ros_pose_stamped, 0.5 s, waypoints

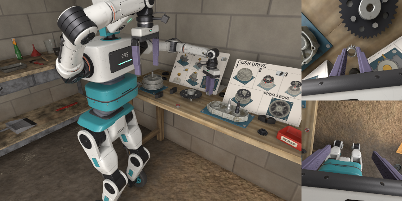R 302 -38 1190, 0 0 -100, 0 -100 0, 128. L 422 516 873, 1 0 -100, -78 63 0, 29. Base. Camera 770 -714 1460, -50 73 -47, 84 54 -3
right_pose: {position: {x: 0.3024, y: -0.0378, z: 1.1900}, orientation: {x: -1.000, y: 0.000, z: 0.000, w: 0.001}}
right_gripper: {position: 0.1280}
left_pose: {position: {x: 0.4216, y: 0.5156, z: 0.8727}, orientation: {x: -0.430, y: 0.903, z: 0.000, w: 0.003}}
left_gripper: {position: 0.0287}
base: {forward: 0.0000, left: 0.0000, turn_left: 0.000}

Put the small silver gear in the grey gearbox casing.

right_pose: {position: {x: 0.3023, y: -0.0381, z: 1.1900}, orientation: {x: -1.000, y: 0.000, z: -0.001, w: 0.001}}
left_pose: {position: {x: 0.4869, y: 0.4585, z: 0.9478}, orientation: {x: -0.460, y: 0.888, z: 0.002, w: 0.000}}
left_gripper: {position: 0.0190}
base: {forward: -0.0001, left: 0.0000, turn_left: 0.000}
